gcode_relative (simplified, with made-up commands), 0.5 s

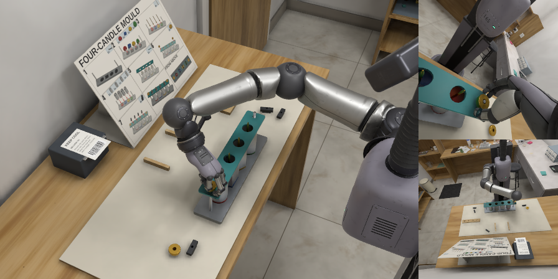R 439 61 125, -1 1 -100, -93 38 1, 33, tips 13 17 105, 20 62 105, 5 62 105, -8 34 55. Base. Camera 123 739 1063, 30 -63 -72, -90 -43 0

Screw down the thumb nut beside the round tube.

G91 G1 X0.3 Y0.3 Z-0.5 A0.0 B0.0 C0.0 S33.3
